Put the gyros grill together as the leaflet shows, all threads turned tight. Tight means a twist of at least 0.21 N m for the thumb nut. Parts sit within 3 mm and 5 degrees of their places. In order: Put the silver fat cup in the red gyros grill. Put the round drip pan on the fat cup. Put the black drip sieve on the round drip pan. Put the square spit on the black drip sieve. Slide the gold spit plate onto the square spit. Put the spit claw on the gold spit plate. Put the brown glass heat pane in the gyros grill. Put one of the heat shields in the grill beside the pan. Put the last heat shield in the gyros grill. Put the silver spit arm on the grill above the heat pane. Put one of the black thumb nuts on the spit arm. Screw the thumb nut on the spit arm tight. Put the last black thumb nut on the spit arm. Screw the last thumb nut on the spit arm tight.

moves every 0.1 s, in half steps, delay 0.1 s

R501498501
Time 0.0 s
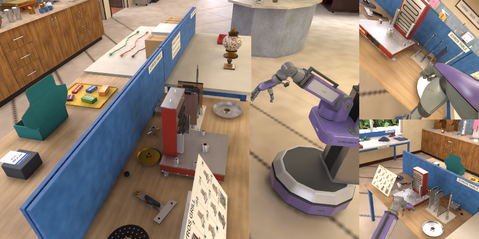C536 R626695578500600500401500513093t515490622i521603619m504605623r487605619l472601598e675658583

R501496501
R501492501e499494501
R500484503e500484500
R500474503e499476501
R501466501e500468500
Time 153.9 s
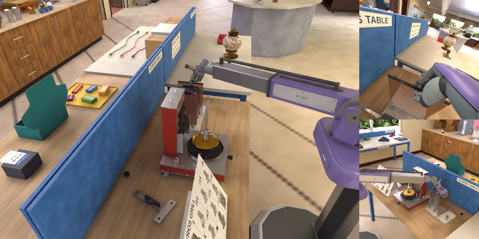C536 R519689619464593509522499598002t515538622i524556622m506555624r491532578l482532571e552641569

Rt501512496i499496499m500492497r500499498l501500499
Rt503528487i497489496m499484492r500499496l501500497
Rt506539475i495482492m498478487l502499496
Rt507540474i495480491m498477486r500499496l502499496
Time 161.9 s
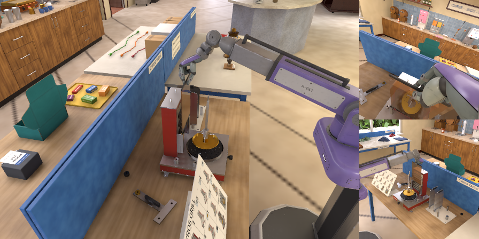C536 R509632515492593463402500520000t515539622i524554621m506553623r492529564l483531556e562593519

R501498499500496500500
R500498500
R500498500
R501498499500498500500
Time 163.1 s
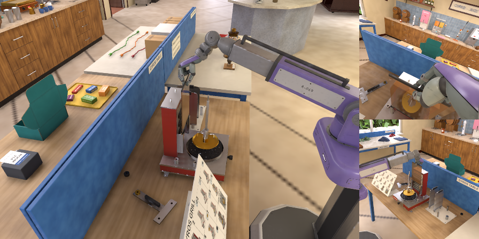C536 R508633515494593463402500518000t515539622i524554621m506553623r492529564l483531556e560594519

hold
hold
hold
hold
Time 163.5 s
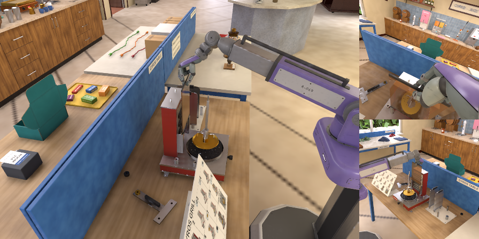C536 R508633515494593463402500518000t515539622i524554621m506553623r492529564l483531556e561594519

hold
R501498501
R501500501
R503502500
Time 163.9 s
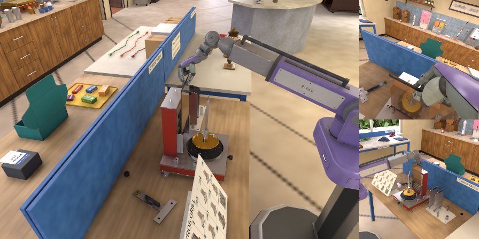C536 R508633515494593463402500518000t515539622i524554621m506553623r492529564l483531556e560594519

R503504500
R503506500500498500500
R503508500
R503510500
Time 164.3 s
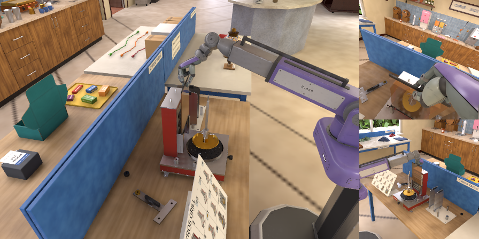C536 R508635515494593463402500517000t515539622i524554621m506553623r492529564l483531556e560595519

R503510500
R503506500
hold
hold
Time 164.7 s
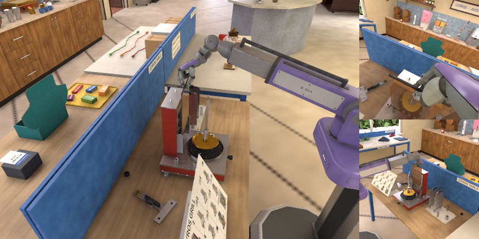C536 R508638515494593463401500517000t515539622i524554621m506553623r492529564l483531556e560597519

hold
hold
R503516503499500501500
R506538506499500504500
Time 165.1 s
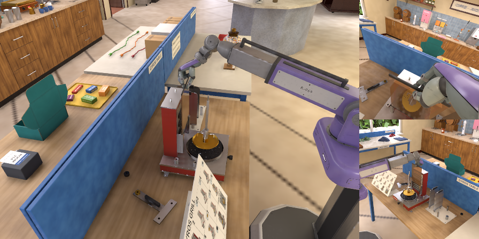C536 R508638515494593463401500517000t515539622i524554621m506553623r492529564l483531556e560597519

R507548507499500510500
R507544504501500516500
R507538501505500525500
R507534499507500533500
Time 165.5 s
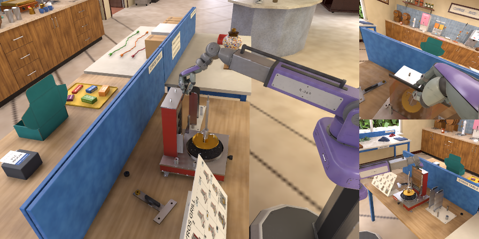C536 R508646516489592463402495517000t515539622i524554621m506553623r492529564l483531556e563607520

R508532500508500537500
R508530500508500537500
R508532500508500537500
R507532499507500535500t500514494i498494498m500495497
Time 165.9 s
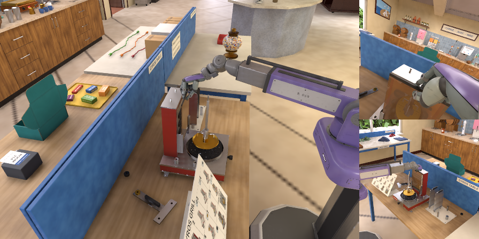C536 R508654516468589467406471515000t516538622i524555621m506552623r492529564l483531556e572620518

R506532500504500524500
R506530500503502514500
R503530500
R503526500500500503500t499513495m500495498
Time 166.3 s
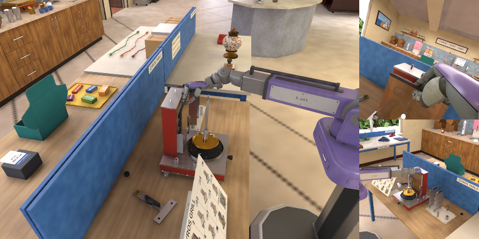C536 R509661516453583471412455514001t516539622i524558622m506552623r492529564l483531556e578631516

R500516500
hold
R500498500
hold
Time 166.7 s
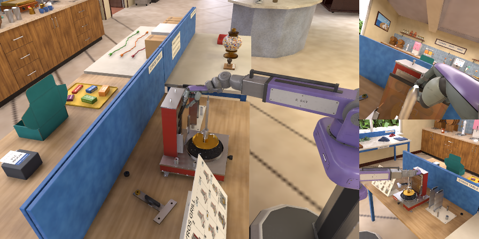C536 R509664516451582471413454515001t516538622i524557622m507552623r492529564l483531556e578635516

hold
R499502499t499507498i499496499m500498499r500500499
R499504499t500499500i500499500m500499500r500500499
Ri500501500m500501500r499500500
Rr499500500
Rt499499500i500501500m500501500r500500499
Ri500501500m500502500r501500500
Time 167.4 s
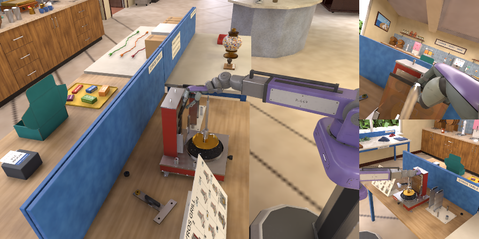C536 R509665516451582471413453515004t516536622i524559622m507552623r492528564l483531556e578635516

Rt499495500i500505501m500507500
Rm500512499r500501505l500500502
Rt499495499i500503500m500514499r499501506l499500507
R496500501t499499500i499500500m500516501l499501511
R494484503t499501500i500498500m499517502r499502508l499501508
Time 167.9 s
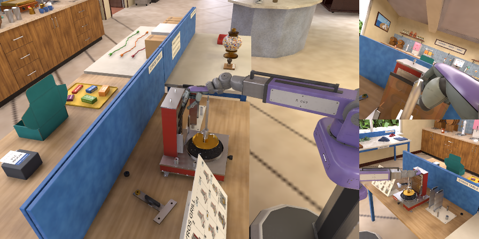C536 R510665516451582471413453515011t516532622i524564623m506553621r492529568l483531559e579636515

R491456503t500502500i500498500m499517502r500501503l500501504
R494434511500504494500t500502500m499518502r500501503l500501502
R503434525501512490500m500515502r500501503l500501502
R517448540503522489500m500513503
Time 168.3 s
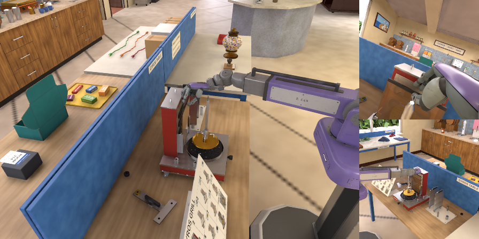C536 R510658516450582472413453516014t515533622i524562623m505561620r492531574l482532566e579631515

R527464550504530487500r500500503l501500504
R532476555504536487500m501500502
R532480558504538487500m501491500
R531484557504538487500m501489500l500500501
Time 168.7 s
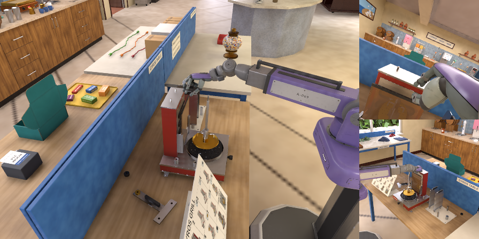C536 R514651526452586483414459531019t515533622i524562623m506573623r492531578l482532570e583621515

R527488555504536487500m500491499
R521492552503538486500
R514496551503538486500
R505502548503538486500
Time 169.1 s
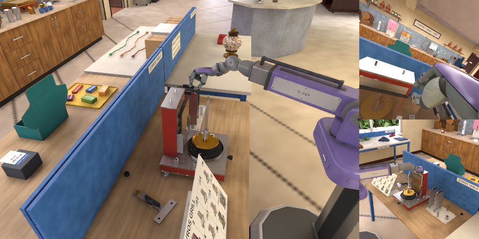C536 R519649537457590496422465551013t515533622i524562623m506562623r492531579l482532571e585616514

R501510547500538486500
R494514545499538487500
R490516544499538487500
R488518542497538486500
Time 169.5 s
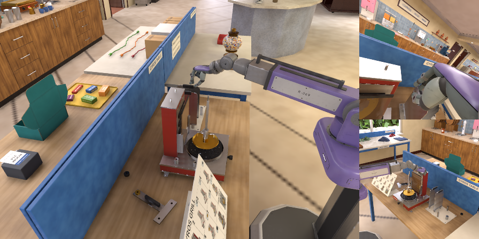C536 R520651547466594505434472570013t515533622i524562623m506562623r492531579l482532571e579614514

R487518544497538486500
R487520544496538487500
R486520542496538487500
R486518542494538489500
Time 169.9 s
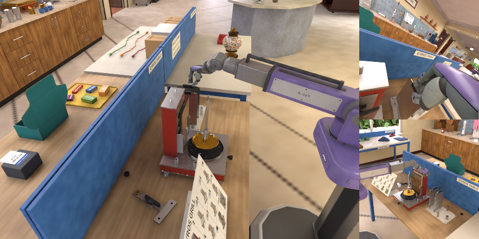C536 R518655556476597510452479585013t515533622i524562623m506562623r492531579l482532571e567614516

R487518544494538489500
R487518544493538490500
R487518544493536490500
R486518545490536490500
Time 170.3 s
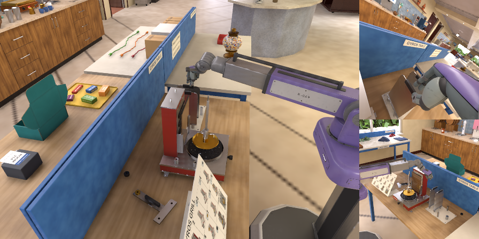C536 R515659565486598511475486596013t515533622i524562623m506562623r492531579l482532571e554615521

R486520545490536490500
R487520544490536493500
R488520545490536493500
R488522542490536493500
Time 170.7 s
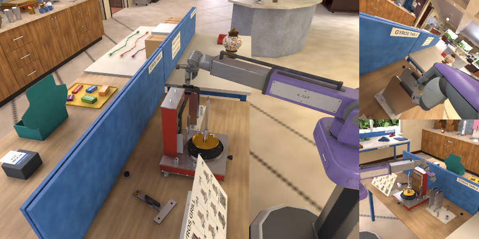C536 R512663573494600506499494600013t515533622i524562623m506562623r492531579l482532571e541616529

R488526540492532491500
R493530527494524494500
R497530514
R501522501
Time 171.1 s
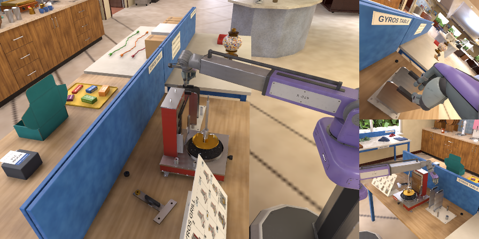C536 R510669581500600501520499598013t515533622i524562623m506562623r492531579l482532571e530619539

hold
hold
R503498500
R503498500
R503502500t500498500i500502500m500502500
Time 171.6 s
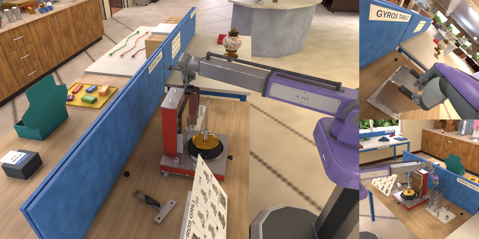C536 R510672581500600501521499598013t515533622i524562623m506562623r492531579l482532571e529622539

R503520500499500499500t500496500i500505500m500505500
R501540501t500496500m500504500
R501548501i500503500
R503544500499498501500
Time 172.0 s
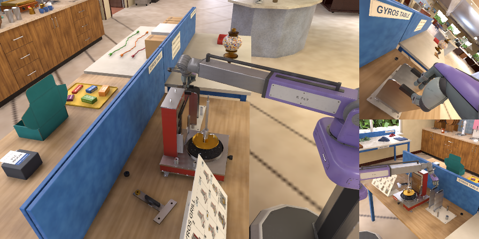C536 R510676581501600500521500598020t515530622i524565623m506565623r492531579l482532571e529626540

R501526499
hold
hold
hold
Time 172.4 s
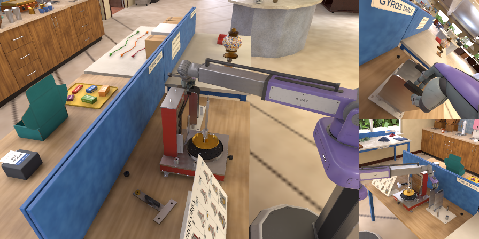C536 R510682581500600499521500598021t515529622i524566623m506566623r492531579l482532571e529631540

R503500500t500504500i500497500m500497500
R503502500t500506500i500495500m500495500
R503502500i500495499
Rt500505500i500495499m500495500
Rt500504500m500495500
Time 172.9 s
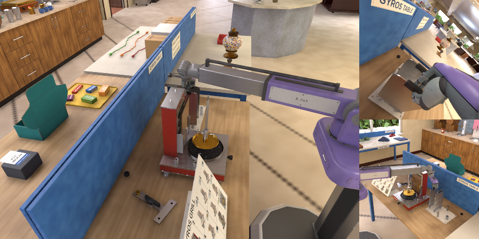C536 R510683581500600499521500598011t515535622i524561623m506561623r492531579l482532571e529631540

Rt500502500i500499500m500495500
Rt500505498i499501500m500498499
Rt502514494i499497499m499494497r500499497l501500497
Rt503523489i498492498m499490494r500499496l502499496
Rt503522489i498491497m499488493r500499496
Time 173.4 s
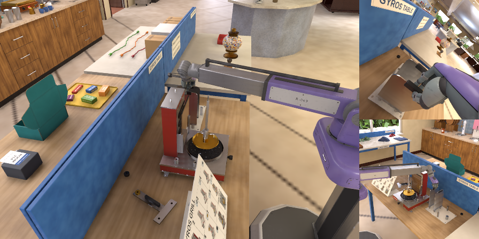C536 R510683581500600499521500598009t515537622i523561622m506560623r492531578l482532570e529631540

Ri498490497m499487494r500499496l502499496
Rr500499496l501499496
Rr500499496l501499496
Rr500499496l501499496
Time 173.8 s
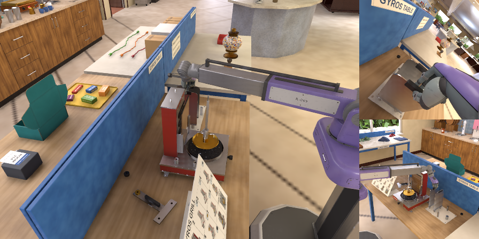C536 R510683581500600500520500598007t515538621i523560622m505559623r492529573l484531564e529631540

Rt503521491m500487494r500499496l501500497
Rr500499496l500500497
Rr500499496
hold
Rt502521490r500500496l500501498
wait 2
R504484499
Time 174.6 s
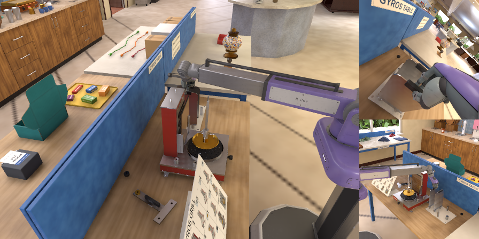C536 R510683581500600500520500598007t515538621i523560622m506559623r492528566l483531557e529631540

R504468499r500501498
R501448499
R501436499
R503450497
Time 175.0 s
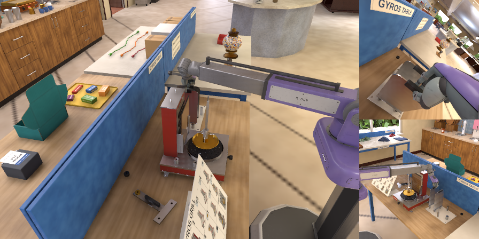C536 R510678581500600499521501598007t515538621i523560622m506559623r492529565l483531557e530627540

R506472494
R511488489
R516486482
R523482475
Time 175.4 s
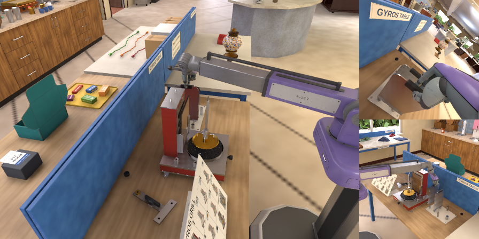C536 R511672580500600499521501598007t515538621i523560622m506559623r492529565l483531557e530622539

R528476466
R537472458
R546468449
R553464442
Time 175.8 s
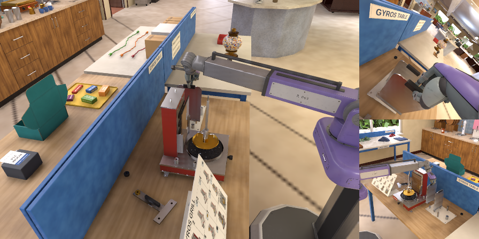C536 R516669574500600500520500598007t515538621i523560622m506559623r492529565l483531557e536619533

R556460437
R558458431
R561458428
R563456427t501520491r499500498
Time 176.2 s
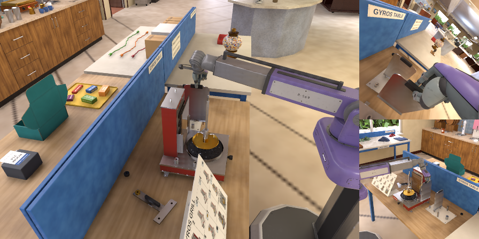C536 R526662562500600500520500598007t515538621i523560622m506559623r492529565l483531557e547613521

R564456428
R561456428
R563458430
R563456427
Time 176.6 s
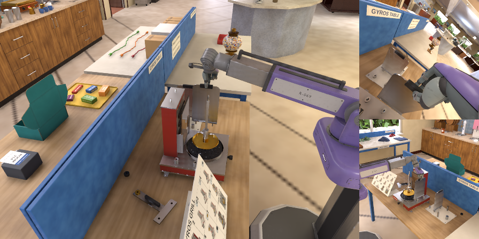C536 R538654547500600500520500598007t515538621i523560622m506559623r492529564l483531557e559607508

R561458425
R557460424
R551464424499502499500
R546466421
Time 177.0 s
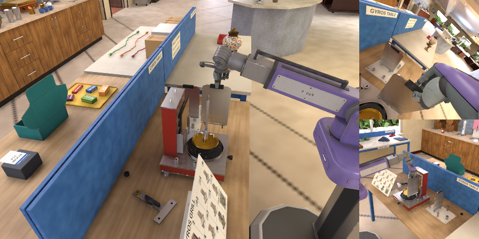C536 R550646532500600500520500598007t515538621i523560622m506559623r492529564l483531557e571601495

R537472418
R525478414
R513484414
R496492417
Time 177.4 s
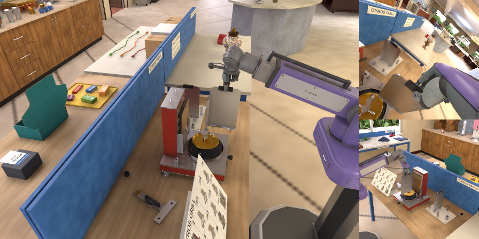C536 R557641516500600500521500598007t515538621i523560622m506559623r492529564l483531557e578597481

R482500419
R464508426
R451512433
R438516443
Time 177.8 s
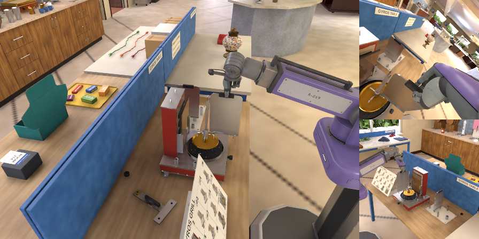C536 R554641500500600500521500598007t515537622i522560622m506559623r492529564l483531557e576598468

R428518450
R420520458
R414524464t499522490i500491498m500492496
R411530473
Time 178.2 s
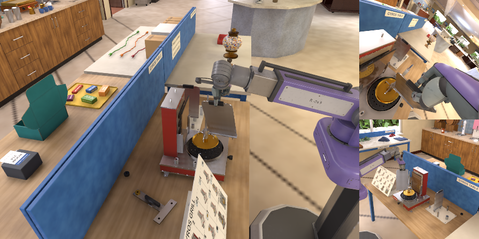C536 R541644489501600500522499598007t516535623i522559622m505555621r492529564l483531557e562600459

R412532480t497525489i500493498m500496499
R418532483
R427532485
R438530488
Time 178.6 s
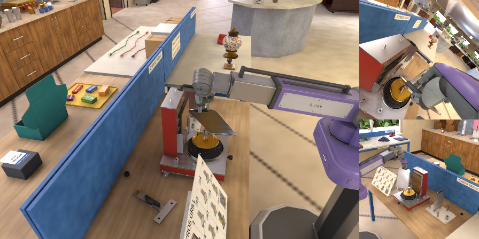C536 R523650484501600501522499598008t516533623i523558622m506555620r492529564l483531557e545604455

R449526491
R462518493t502523489i499495499m500487494
R475514494t506521491m499484492
R486510497
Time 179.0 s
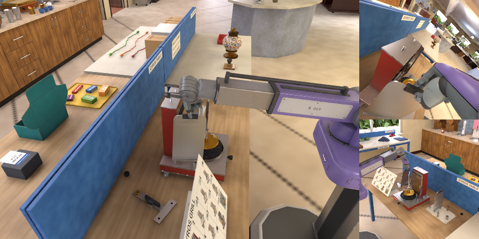C536 R512656481501600500521500598006t509538621i523557622m507561624r492529564l483531557e535609453

R493506499
R499502501
R501500501t504523489i499493498m500489495
hold
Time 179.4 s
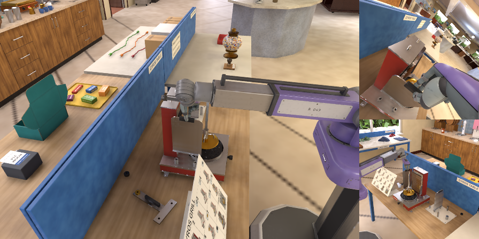C536 R509659481501600500521500598007t513536622i523558622m505558622r492529564l483531557e532611453

hold
hold
Rt503521490i499491497m499487493
hold
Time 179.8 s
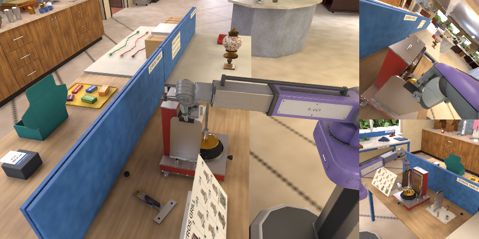C536 R509659481500600500521500598007t514538622i523560622m506559623r492529564l483531557e532611453

R503496503
hold
hold
R504496501
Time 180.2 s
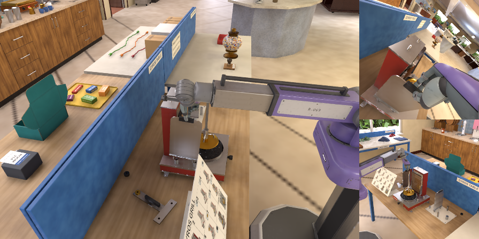C536 R509659481500600500521500598007t514538622i524559622m506559623r492529564l483531557e532611453

hold
hold
hold
Rt504521490
